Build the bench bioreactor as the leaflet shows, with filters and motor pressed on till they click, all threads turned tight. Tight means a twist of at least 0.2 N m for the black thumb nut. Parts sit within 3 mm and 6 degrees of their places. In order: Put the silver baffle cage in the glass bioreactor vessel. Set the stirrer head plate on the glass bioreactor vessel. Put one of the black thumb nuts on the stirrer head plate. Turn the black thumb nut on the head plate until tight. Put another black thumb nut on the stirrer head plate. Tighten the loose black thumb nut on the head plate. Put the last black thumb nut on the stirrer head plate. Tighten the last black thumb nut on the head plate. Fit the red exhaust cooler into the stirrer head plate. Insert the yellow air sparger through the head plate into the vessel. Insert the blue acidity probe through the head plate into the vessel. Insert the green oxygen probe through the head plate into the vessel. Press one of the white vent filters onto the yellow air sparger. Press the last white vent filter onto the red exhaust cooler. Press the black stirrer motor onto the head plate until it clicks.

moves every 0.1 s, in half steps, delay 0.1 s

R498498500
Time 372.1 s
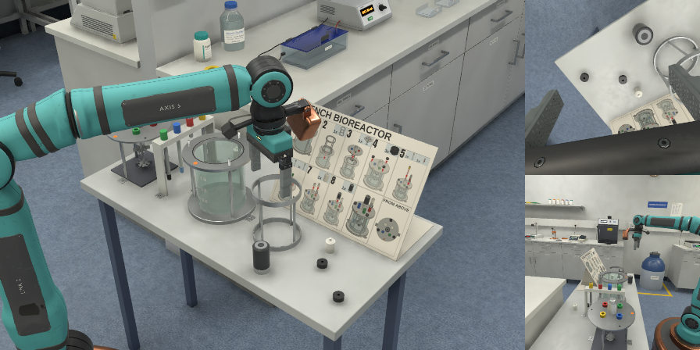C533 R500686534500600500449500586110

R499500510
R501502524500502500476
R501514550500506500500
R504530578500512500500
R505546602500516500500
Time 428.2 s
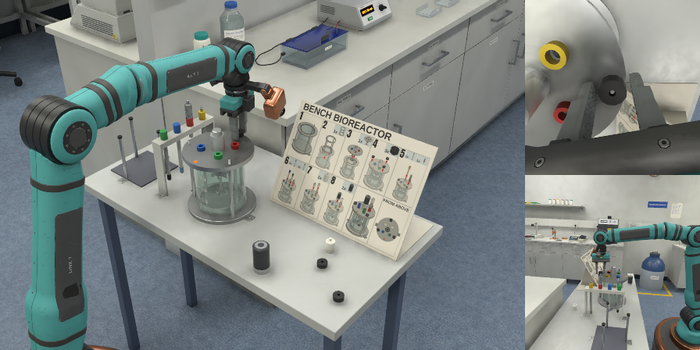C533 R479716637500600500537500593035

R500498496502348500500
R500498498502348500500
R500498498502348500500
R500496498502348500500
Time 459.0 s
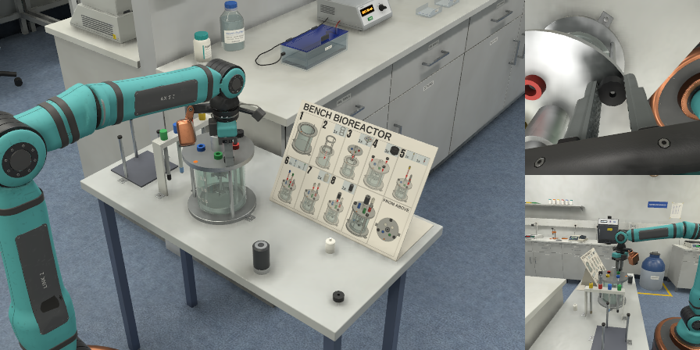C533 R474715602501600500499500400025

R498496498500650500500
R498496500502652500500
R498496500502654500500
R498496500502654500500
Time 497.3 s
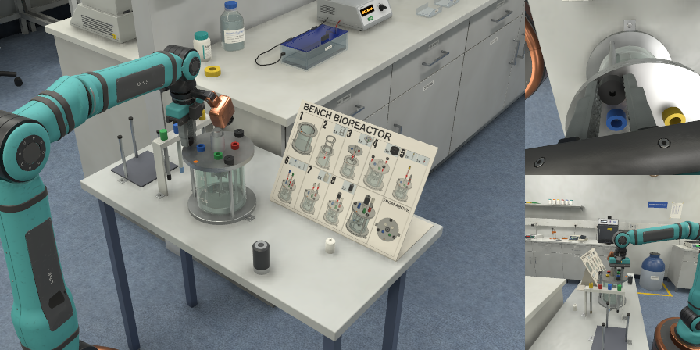C533 R445715627500600500559500581024

R500498498502652500500
R500498498502652500500
R500498498502646500511
R500498498502608500500
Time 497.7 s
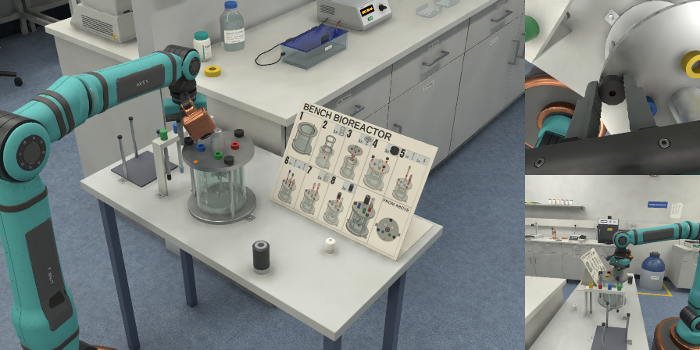C533 R445715627500600500599500511024

hold
hold
R500496496500500500500
R500496498500456500500
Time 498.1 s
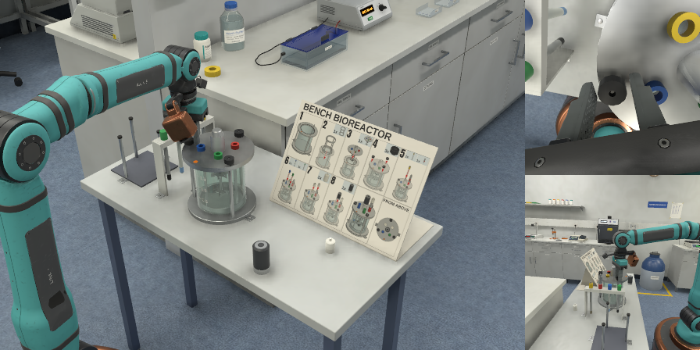C533 R445715627500600500597500474035

R500496498500408500500
R500498498500372500500
R500498498500354498500
R498498496500350498500
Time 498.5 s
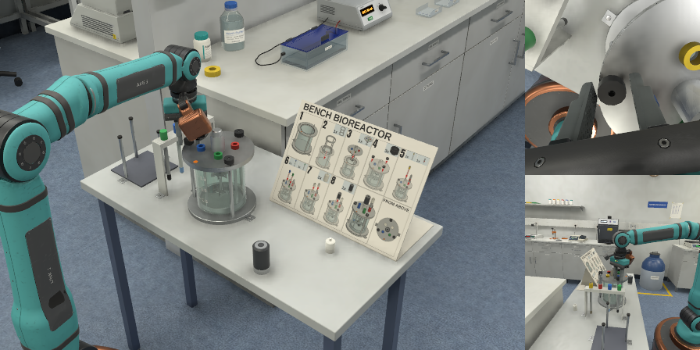C533 R445715627500600500598500520035

R498498496500348498500
R498498496500346500500
R500498498500346500500
R500498498500346500500
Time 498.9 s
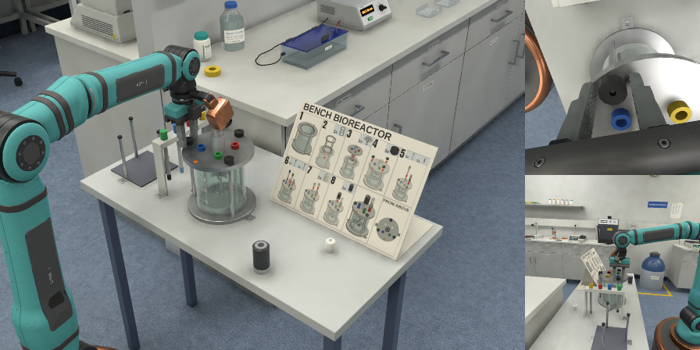C533 R445715627500600500551500586035

R500496498500348498500
R500496498500348498500
R500496498500348498500
R500498498500348500500
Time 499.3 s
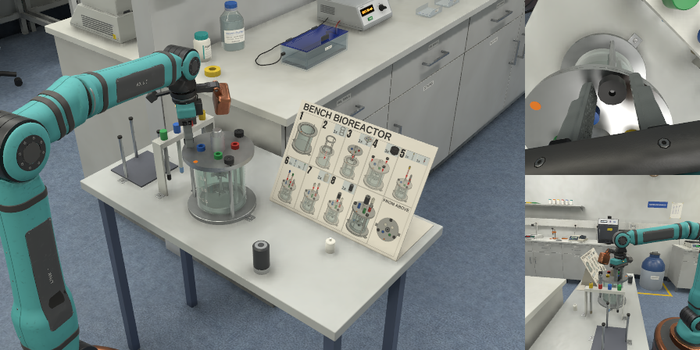C533 R445715627501600500471500596035

R500498496500348500500
R500498496500346500500
R500496496500346500500
R500496498500346500500
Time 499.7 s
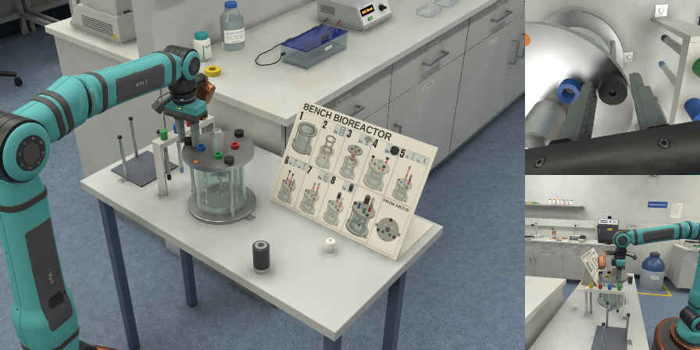C533 R445715627501600500410501543035

R500498498500348500500
R500498498500348500500
R500498498498348500500
R498498498498348500500
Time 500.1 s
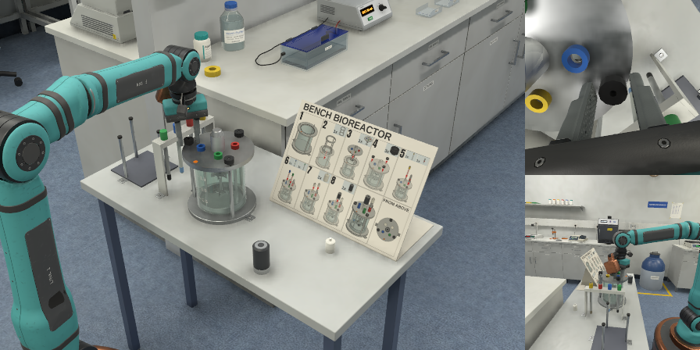C533 R445715627501600501407501462035

R498498498498348500500
R500498498500348500500
R500496496500346500500
R500496496500346500500
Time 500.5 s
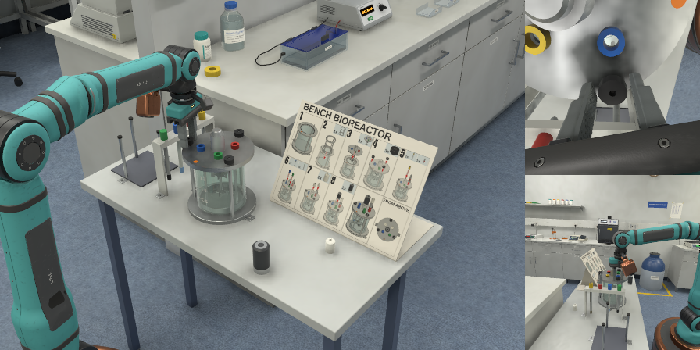C533 R445715627501600501465501406035

R500496498498354498500
R500498498498394498500
R500498498500438500500
R498498498500476500500
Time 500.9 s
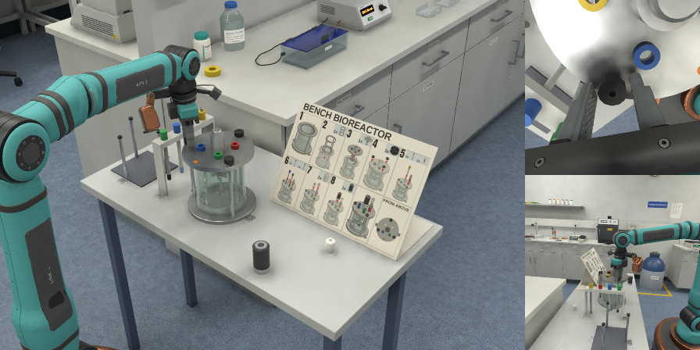C533 R445715627501600500536500407035

R498498498500494500465
hold
R500498498500500500500
hold
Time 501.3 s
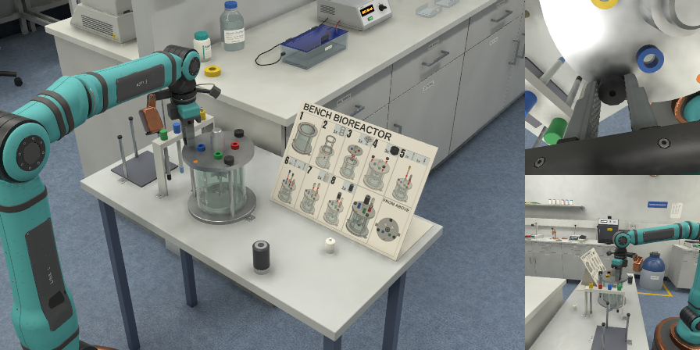C533 R445715627501600500542500409026

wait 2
R500498498500546500500
R500498498500592500500
R500498498500632500500
R500498498502646500500
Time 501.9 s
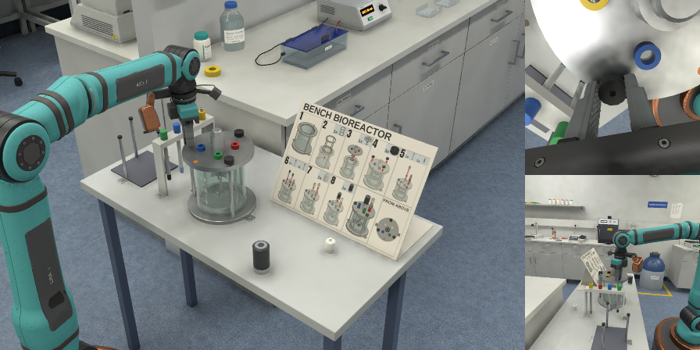C533 R445715627501600500525500403026

R500498498502652500500
R500498498502652500500
R500498498502654500500
R500498498502652500500
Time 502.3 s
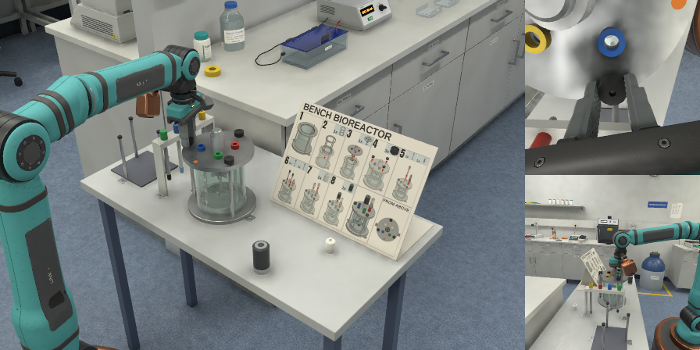C533 R445715627501600500448500415026

R500498498502654500500
R500498498502652500500
R500498498502654500500
R500498498502652500500
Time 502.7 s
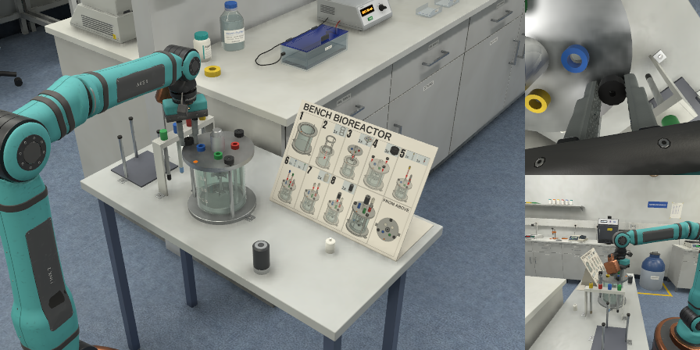C533 R445715627500600499402500481026

R500498498502652500500
R500498498502652498500
R500498498502654498500
R500498498502654498500
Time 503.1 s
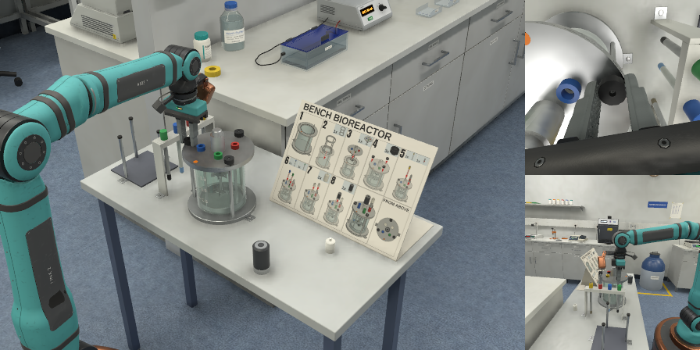C533 R445715627500600499420500560026

R500498498502654498500
R500498498502652498500
R500498498502652498500
R500498498502652498500
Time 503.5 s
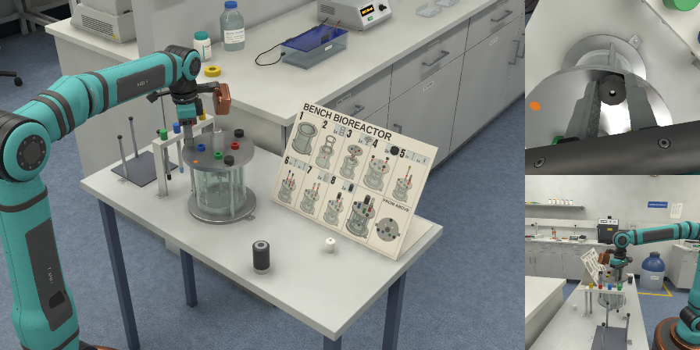C533 R445716627500600500491500600026

R500498498502652498500
R500498498502654500500
R500498498502654500500
R500498498502654500500
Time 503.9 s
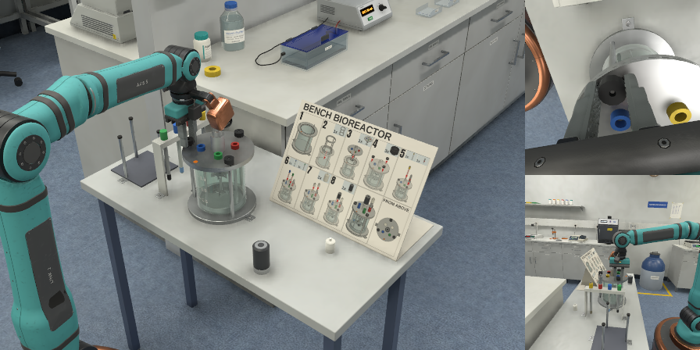C533 R445716627500600500567500574026

R500498498502652500500
R500498496502644500510
R500498496500606500509
R500498496500562500500
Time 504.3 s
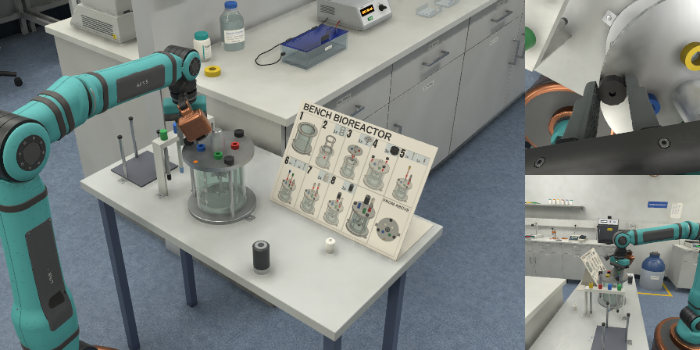C533 R445716627500600500600500501036

hold
R500498498500500500500
R500496498500454500500
R500496498500408500500
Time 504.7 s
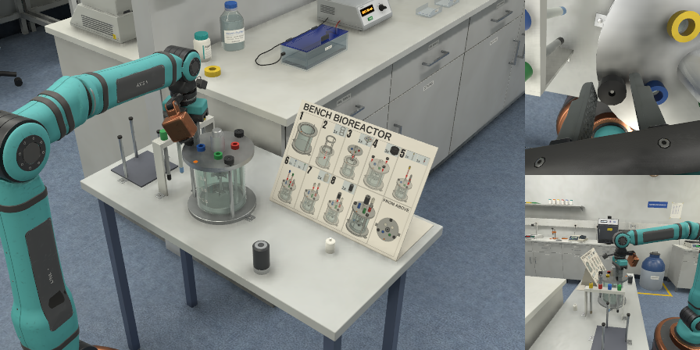C533 R445716627500600500597500474035

R500496498500372500500
R500498498500354498500
R498498498500350498500
R498498498500348498500
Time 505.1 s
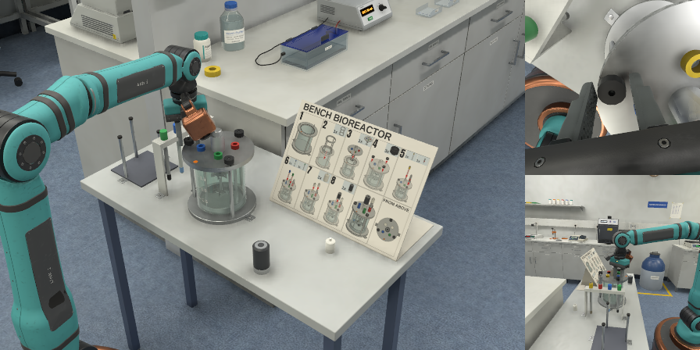C533 R445716627500600500595500530035

R498496498500348500500
R500496498500346500500
R500498496500346500500
R500498496500346500500
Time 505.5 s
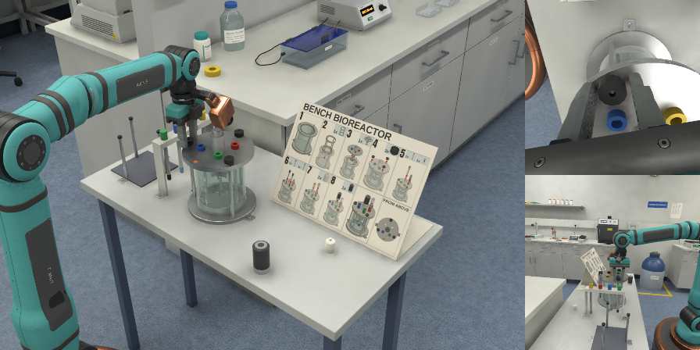C533 R445716627500600500542500591035

R500498496500348500500
R500496498500348500500
R500496498500348500500
R500498498500348500500
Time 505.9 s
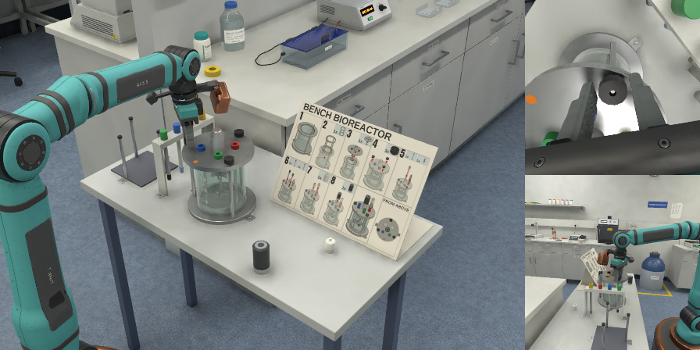C533 R445716627500600500461500592035

R500498498500348500500
R500498498500346500500
R500496496500346500500
R500496496500346500500
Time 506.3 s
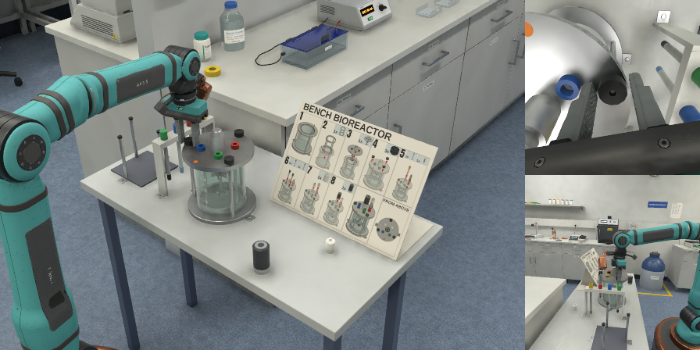C533 R445716627501600500406501534035

R500498496500348500500
R500498498500348500500
R500498498500348500500
R498498498500348500500
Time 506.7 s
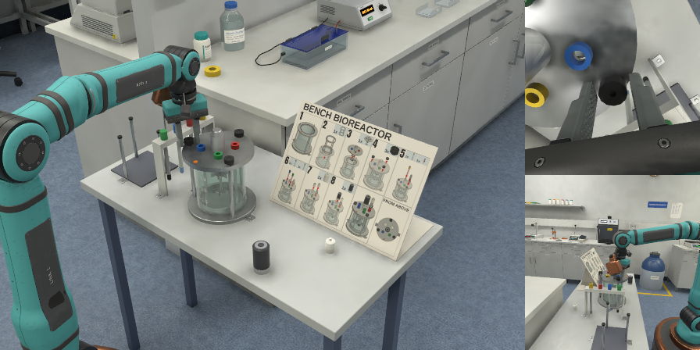C533 R445716627501600500412501453035

R498498498498348500500
R498498498498348500500
R500498498498346500500
R500496498500354500500
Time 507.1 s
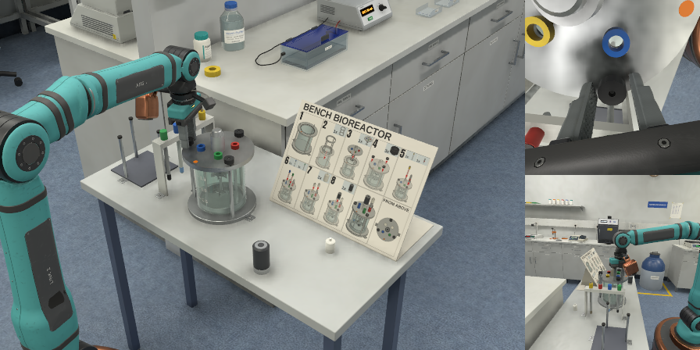C533 R445716627501600500475501403035

R500496498500392500500
hold
hold
R500498498500494498465
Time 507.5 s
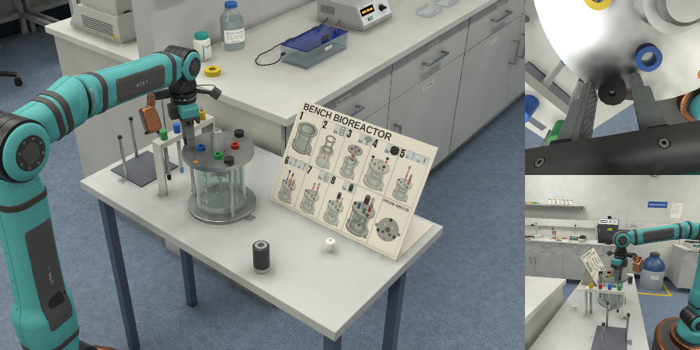C533 R445716627500600501539501408035

hold
hold
R500498496500500500500
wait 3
R498498496500546500500
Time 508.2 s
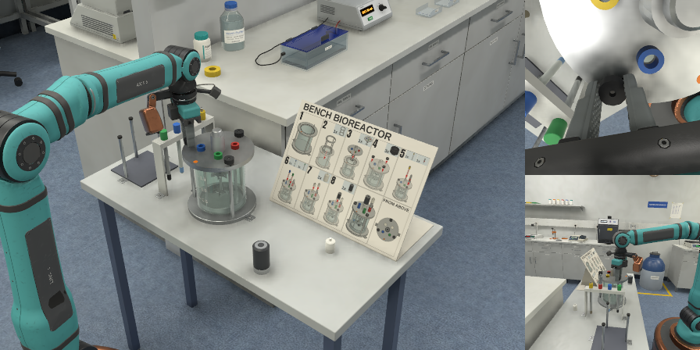C533 R445716627501600500542500409024

R498498496500592500500
R498498496500632500500
R498498496502648500500
R498498496502652500500
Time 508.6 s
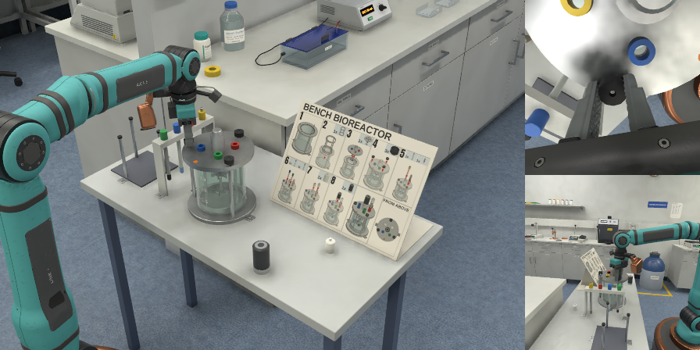C533 R445716627501600500507500400024

R498498498502654500500
R500498498502654500500
R500498498502654500500
R500498498502654500500
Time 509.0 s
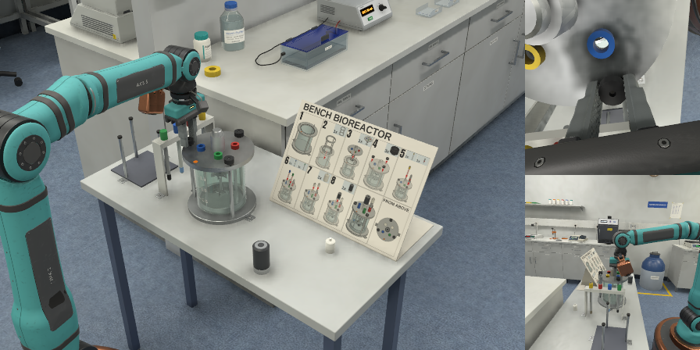C533 R445716627501600500432500427024

R500498498502654500500
R500498498502654500500
R500498498502652500500
R500498498502652500500
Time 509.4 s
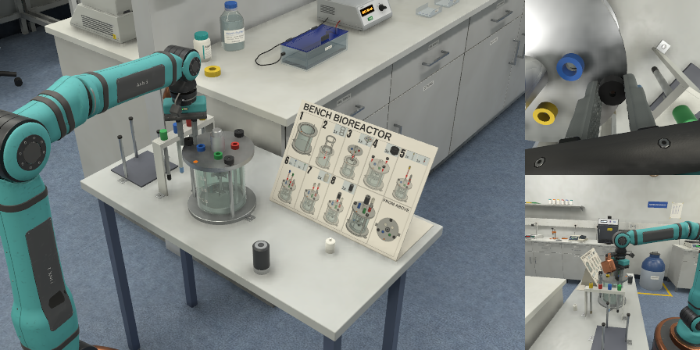C533 R445716627500600499400500502024

R500498498502652498500
R500498498502654498500
R500498498502654498500
R500498498502654498500
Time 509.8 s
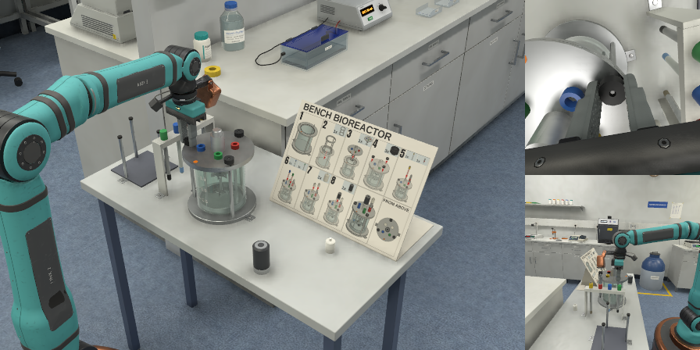C533 R445716627500600500434500575024

R500498498502652498500
R500498498502652498500
R500498498502652498500
R502498498502652498500
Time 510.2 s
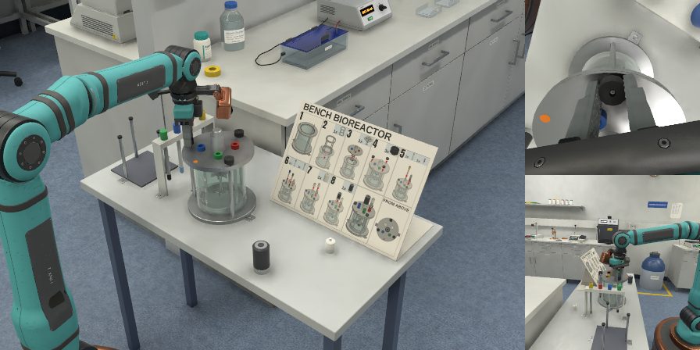C533 R445716627499600500511500599024

R502498496500652498500
R502498496500654498500
R500498496500654498500
R500498496500654498500
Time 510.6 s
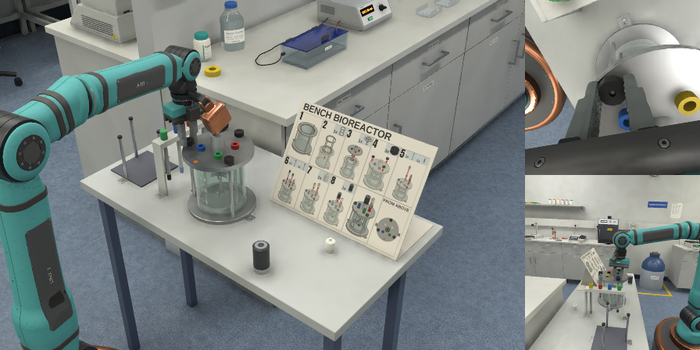C533 R445716628500600500581500559024

R500498496500644498511
R500498496500606498500
R500498496500562498500
hold
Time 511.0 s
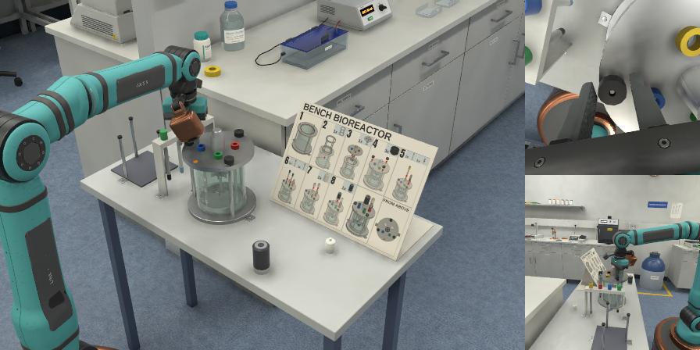C533 R445716627500600500599500485035

R500498498500500500500
R500498498500454500500
R500498498500408500500
R500498498500370500500
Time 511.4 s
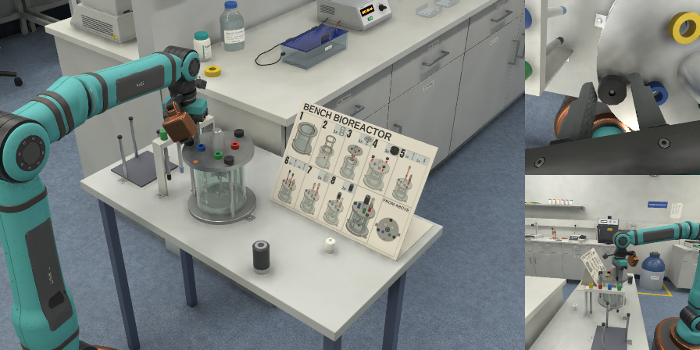C533 R445716627501600500598499479035

R500496498500354500500
R498496498500350500500
R498496496500348498500
R498498496500348498500
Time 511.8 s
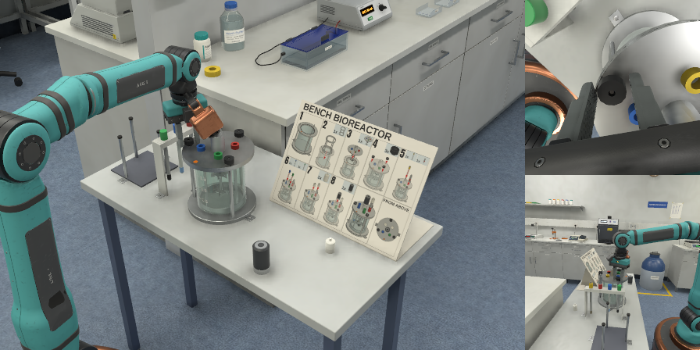C533 R445716627500600500587500549035

R500498496500346498500
R500498498500348500500
R500498498500348500500
R500496498500348500500
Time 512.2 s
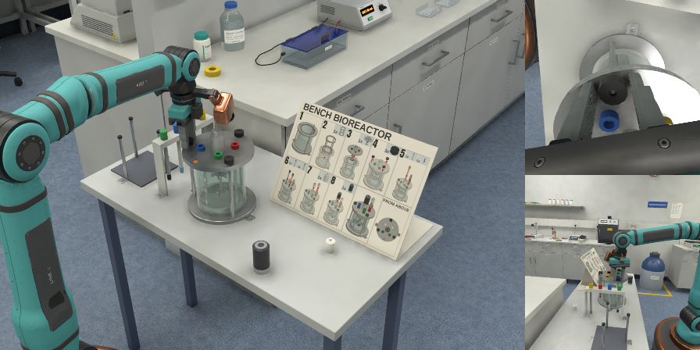C533 R445716627500600500522500598035

R500496498500346498500
R500496498500346498500
R500498498500346500500
R500498496500348500500
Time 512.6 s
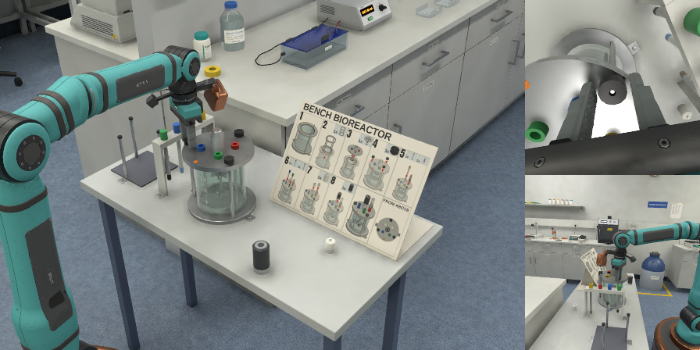C533 R445716627501600500443500582035

R500498496500348500500
R500498496500348500500
R498498498500348500500
R500498498500348500500
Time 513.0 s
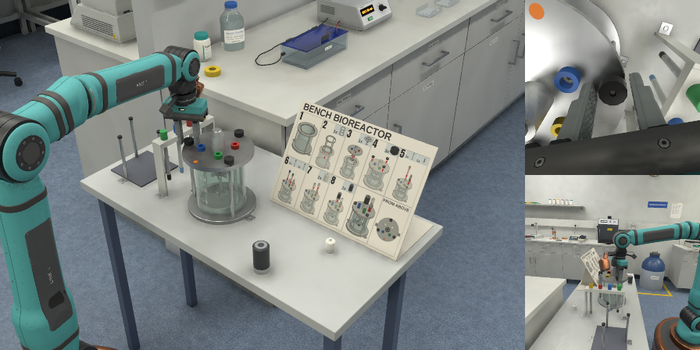C533 R445716627501600500401501513035

R500498498500348500500
R500496498498346500500
R500496498498346500500
R500496498498346500500
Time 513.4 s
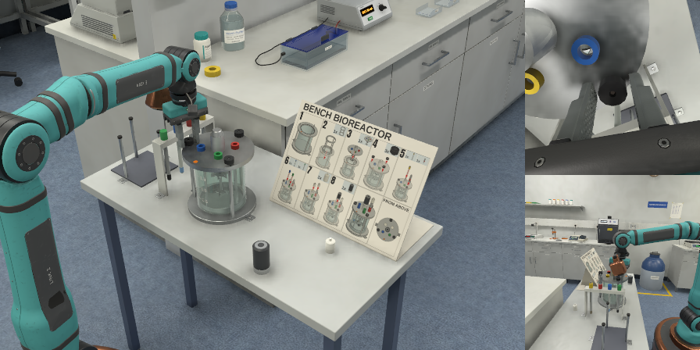C533 R445716627501600501423501436035

R500498498500348500500
R500498496500348500500
R498498498500356498500
R498498498500394498500
